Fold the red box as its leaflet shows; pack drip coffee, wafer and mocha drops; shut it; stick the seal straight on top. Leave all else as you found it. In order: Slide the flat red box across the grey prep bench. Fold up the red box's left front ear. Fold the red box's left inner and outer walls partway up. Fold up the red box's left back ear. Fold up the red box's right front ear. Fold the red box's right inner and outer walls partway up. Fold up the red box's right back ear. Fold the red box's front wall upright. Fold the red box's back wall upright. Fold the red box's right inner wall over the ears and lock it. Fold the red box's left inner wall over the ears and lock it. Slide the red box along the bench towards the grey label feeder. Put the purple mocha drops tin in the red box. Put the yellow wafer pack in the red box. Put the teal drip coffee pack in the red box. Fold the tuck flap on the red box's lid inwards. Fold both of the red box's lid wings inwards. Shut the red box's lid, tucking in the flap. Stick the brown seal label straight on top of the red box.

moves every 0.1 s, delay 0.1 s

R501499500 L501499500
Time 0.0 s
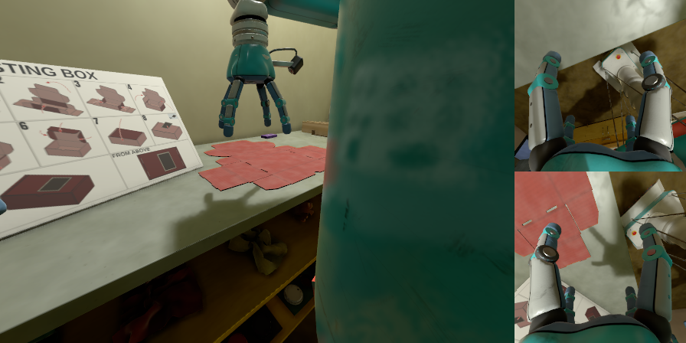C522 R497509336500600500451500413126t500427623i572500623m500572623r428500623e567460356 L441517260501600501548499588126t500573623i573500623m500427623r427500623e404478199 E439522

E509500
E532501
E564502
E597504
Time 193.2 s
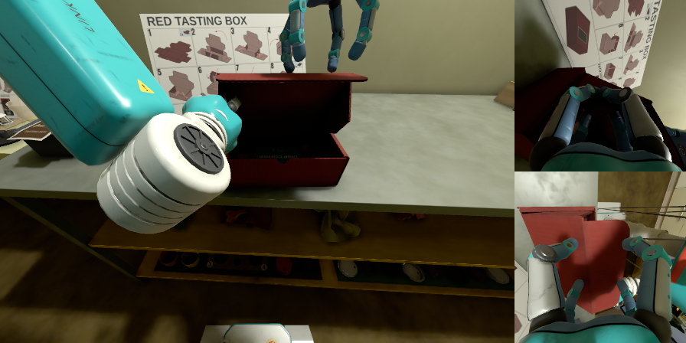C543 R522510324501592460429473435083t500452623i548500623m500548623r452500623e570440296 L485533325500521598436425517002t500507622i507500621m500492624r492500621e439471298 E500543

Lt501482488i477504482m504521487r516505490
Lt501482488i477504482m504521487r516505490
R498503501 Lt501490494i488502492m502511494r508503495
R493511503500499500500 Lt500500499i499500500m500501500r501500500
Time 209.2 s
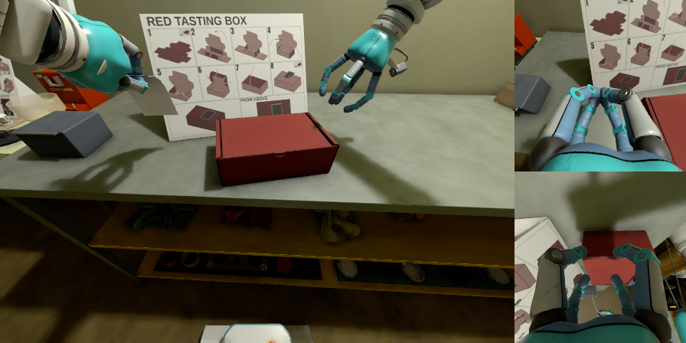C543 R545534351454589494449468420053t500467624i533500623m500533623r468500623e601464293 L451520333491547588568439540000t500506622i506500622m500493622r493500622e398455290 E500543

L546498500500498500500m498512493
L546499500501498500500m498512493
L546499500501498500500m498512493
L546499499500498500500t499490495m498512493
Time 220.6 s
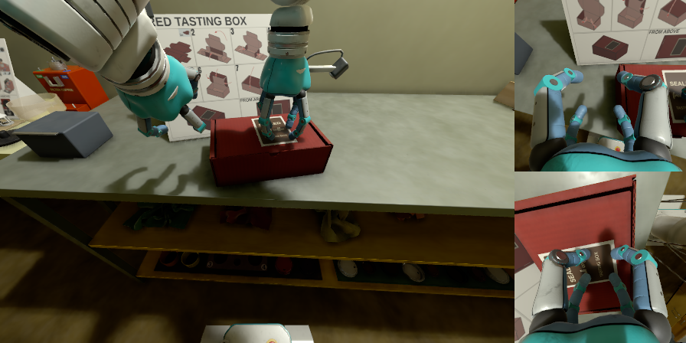C543 R511541330501600502425502434040t500474623i528500623m500527623r471500623e562448297 L466531322484567573560448561066t500540623i540500623m500460623r460500623e411461296 E500543

R500499500501519500500t500510496i485500495m500486495r514500495
R500498500501519500500t500499500i499500500m500499500r501500500
R500498500500519500500t500497501
R500499500500519500500t500495502e494497499
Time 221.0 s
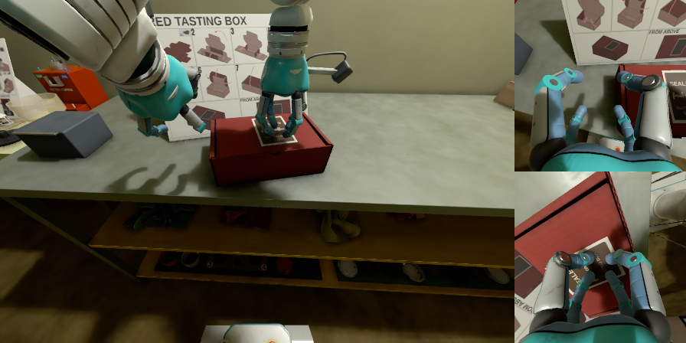C543 R511541330501600502409501458028t500479622i520500621m500520621r479500621e561447297 L466531323484567573560448561066t500540623i540500623m500460623r460500623e411461296 E500543

R500501500500517500500i504500501
R500507499501511500500
R500514499500505500500
R500511499500502500500m500501500
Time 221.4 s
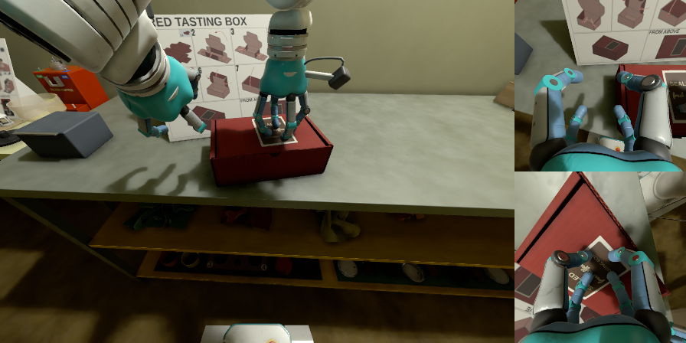C543 R511544331501600502402501478036t500475623i525500623m500524623r476500622e560448297 L466531323484567573560448561066t500540623i540500623m500460623r460500623e411461296 E500543

R501507498m500502501
R500499501
R499491507m500503502r498500502
R497489522
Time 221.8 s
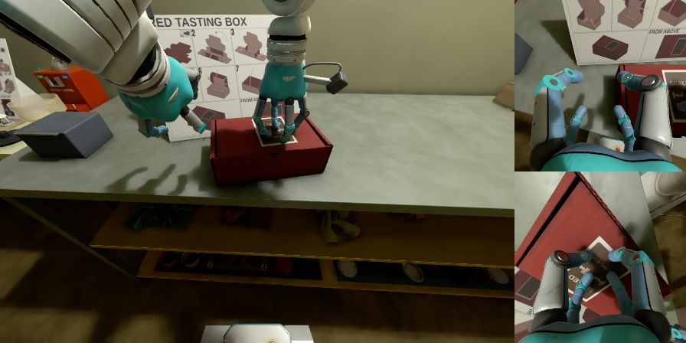C543 R511543332501600502402501479036t500475623i525500623m500524623r476500623e560448297 L466531322484567573560448561066t500540623i540500623m500460623r460500623e411461295 E500543

R495495532m500501500e488519501
R496507523
R498514509r501500499
R500510501
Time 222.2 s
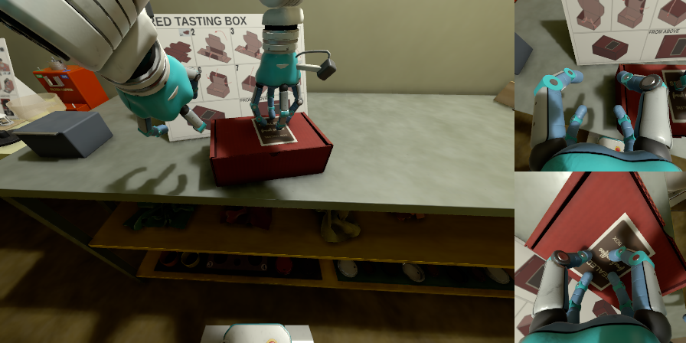C543 R509543342501600502402501479037t500475623i525500623m500525623r477500623e556455298 L466531322484567573560448561066t500540623i540500623m500460623r460500623e411461295 E500543

Rr497500501
L500500501499500500500
Rm500501502r496500502
hold
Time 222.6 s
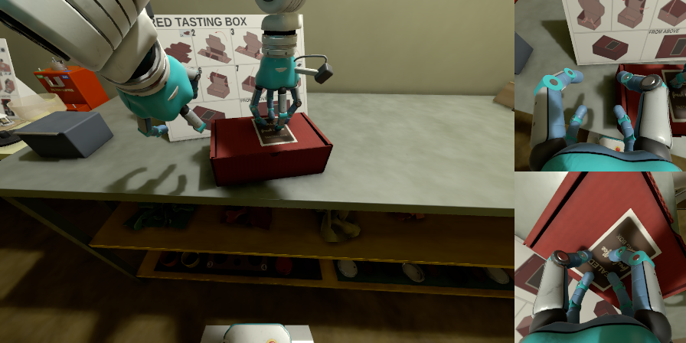C543 R509543343500600503402501479037t500475623i525500623m500525622r477500622e556456298 L466531323484567572560448561066t500540623i540500623m500460623r460500623e411461296 E500543

R501507498r495500502
R501500498
R501493498499498499500t500494500i505500500m500506502r489500502
R500492497499492499500t500486500i513500500m500517501r479500501
R499493495500485500500t500484500i516500500m500518500r481500500
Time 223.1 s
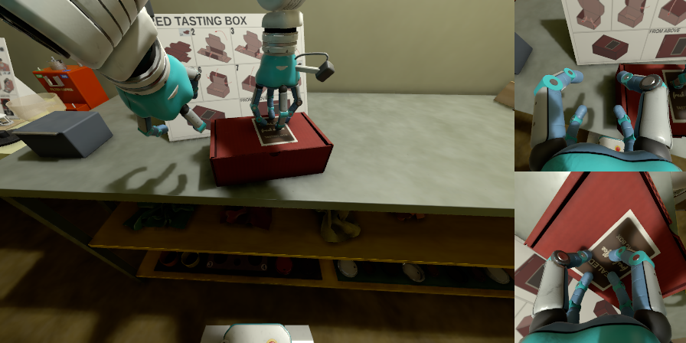C543 R509542342501600502403501477042t500472623i527500623m500527624r471500624e556454297 L466531323484567572560449561066t500540623i540500623m500460623r460500623e411461295 E500543

R499496494500481500500t500488500i513500500m500513499r489500499
R499498495500481500500m500506499e502498500
R499499495500481500500e499497500
R498497496500481500500r501500500e501499500
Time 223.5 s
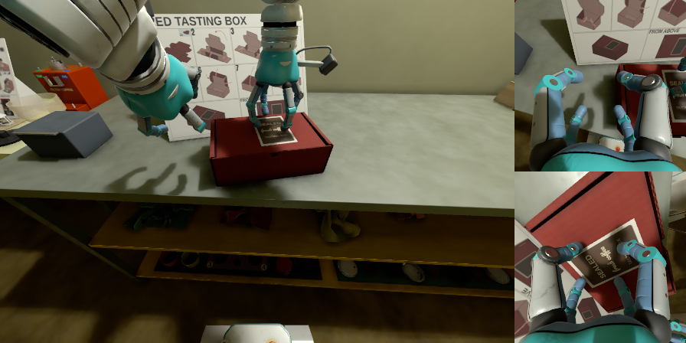C543 R509541340501600502413502451070t500458623i541500623m500542623r457500623e557453298 L466531323484567572560448561066t500540623i540500623m500460623r460500623e411461295 E500543

R498497495500481500500e502501501
R499499495499481500500e503501500
R499498495499481500500
R499499495500482500500
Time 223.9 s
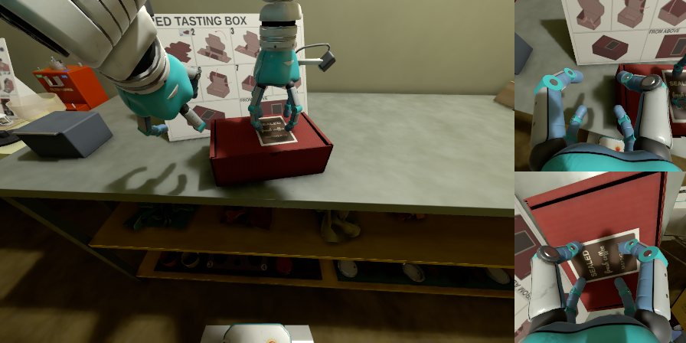C543 R508541339501600502430502428071t500458623i542500623m500542623r458500623e559454298 L466531323484567572560448561066t500540623i540500623m500460623r460500623e411461295 E500543

R499502496500486500500
R500506497500490500500
R500510498
R500512498500498500500
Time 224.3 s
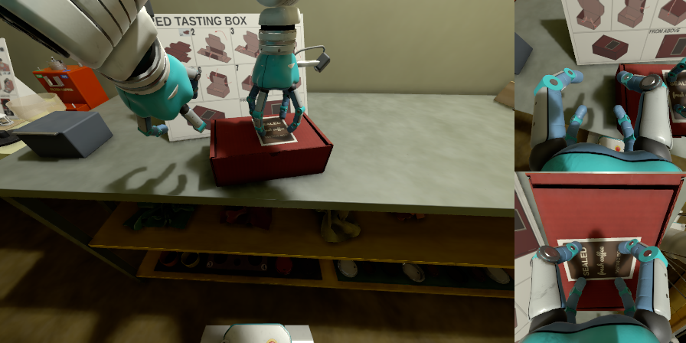C543 R508543337501600502445502416071t500458623i542500623m500542623r458500623e559455298 L466531323484567572560448561066t500540623i540500623m500460623r460500623e411461295 E500543

R501510498
Rr498500501
hold
Rr497500502
hold
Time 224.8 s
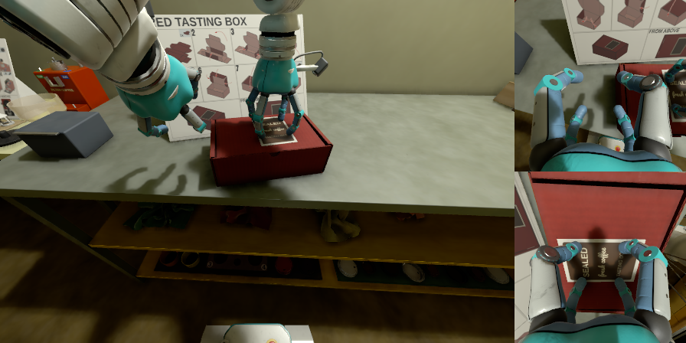C543 R508543338499600503446502416071t500458623i542500623m500542623r460500622e560456299 L466531323484567572560448561066t500540623i540500623m500460623r460500623e411461296 E500543

Rr496500502
R501507498
R501493498m500499501r495500503
R502478498t500498501i502500500m500501501r493500503e503485498
R510469499499502503500t500498500r497500501e517476498
R522470498498503508500t500496500i505500500m500504500r498500499
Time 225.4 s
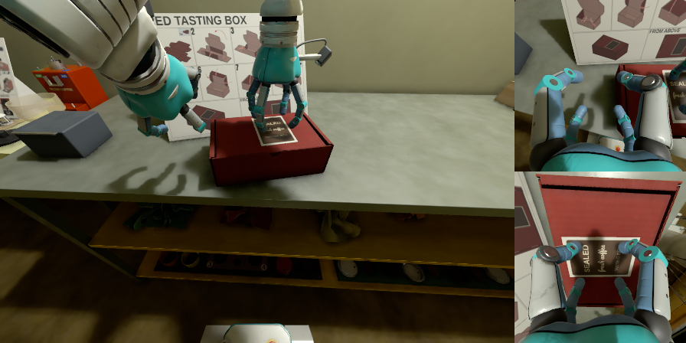C543 R510536337498600502445501416073t500457624i543500623m500543624r454500625e563450298 L466531323484567572560448561066t500540623i540500623m500460623r460500623e411461295 E500543

R536478499497504513500
R544484500496505516500t500496500i505500500m500505500r497500499
R547487500495505518500t500496500i505500500m500505500r496500499e567502488
R547486500495505518500t500496500e563505483
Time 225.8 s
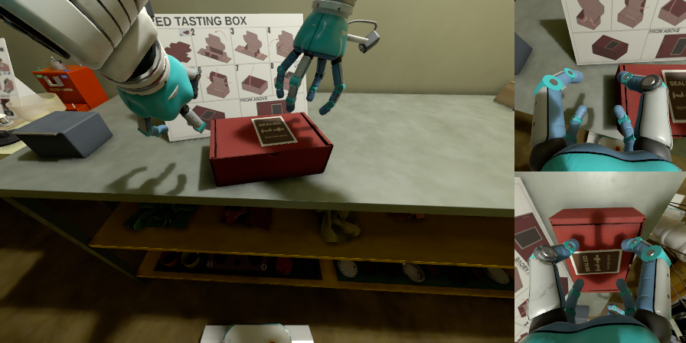C543 R527528338476597497442483420082t500452623i548500623m500547624r452500623e589447295 L466531323484567572560448561066t500540623i540500623m500460623r460500623e411461295 E500543

R547486499496505518500t500495500i505500500m500506500r495500500e559510480
R544488499496505517500i504500500e552513478
R528492499497503510500
R509496499499501503500
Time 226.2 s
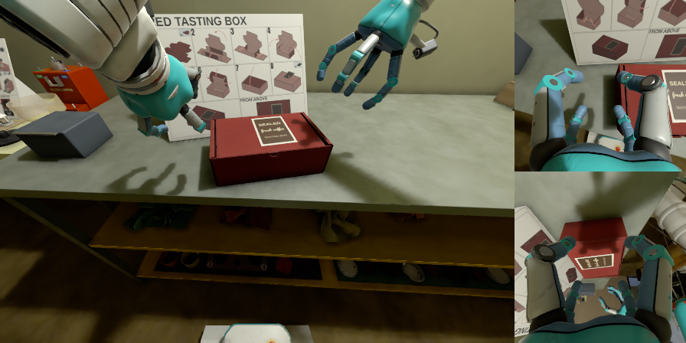C543 R544524338455589495442466426092t500448623i552500623m500553624r448500623e610451287 L466531323484567572560449561066t500540623i540500623m500460623r460500623e411461296 E500543

hold
hold
hold
hold
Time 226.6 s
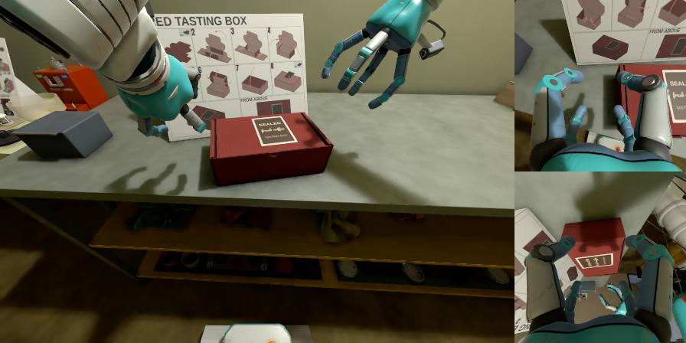C543 R544524338454589495442466426092t500448623i553500623m500553624r447500623e610451287 L466531323484567572560448561066t500540623i540500623m500460623r460500623e411461295 E500543

hold
hold
hold
hold
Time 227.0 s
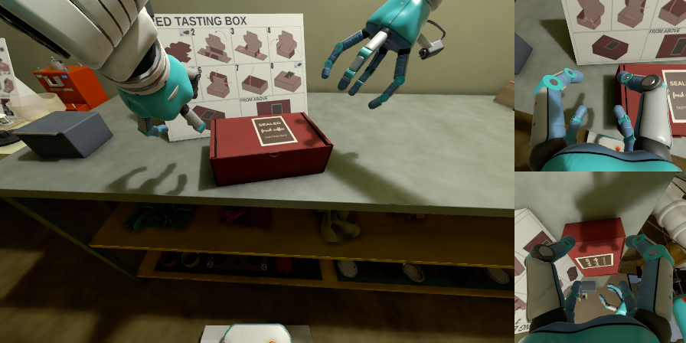C543 R544524338455589495442466426092t500448623i553500623m500553624r447500623e610451287 L466531323484567572560448561066t500540623i540500623m500460623r460500623e411461295 E500543

hold
hold
hold
hold
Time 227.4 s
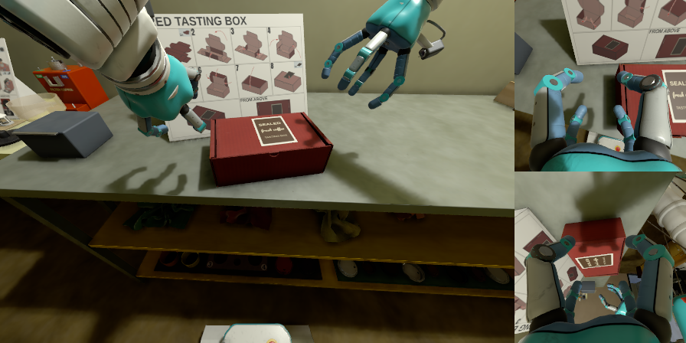C543 R544524338455589495442466426092t500448623i553500623m500553624r447500623e610451287 L466531323484567572560448561066t500540623i540500623m500460623r460500623e411461295 E500543

hold
hold
hold
hold
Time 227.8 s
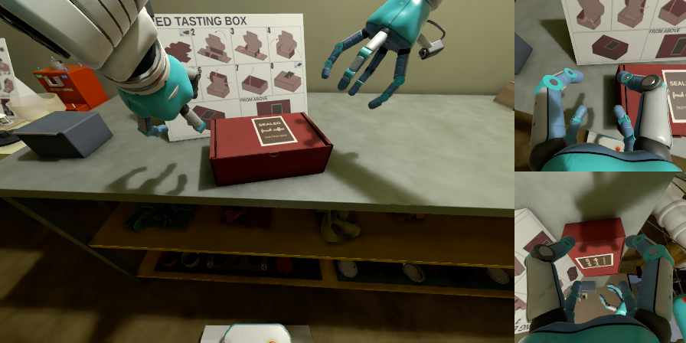C543 R544524338455589495442466426092t500448623i553500623m500553624r447500623e610451287 L466531323484567572560448561066t500540623i540500623m500460623r460500623e411461295 E500543

done
